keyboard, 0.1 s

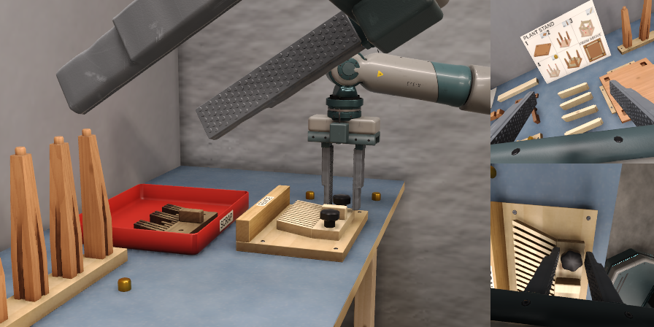R 187 343 1283, 0 100 0, 92 0 -39, 44. L -49 46 402, -80 55 25, 44 24 86, 128. Base. Camera 397, 0 20 98, 100 0 0

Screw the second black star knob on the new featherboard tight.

R> q12
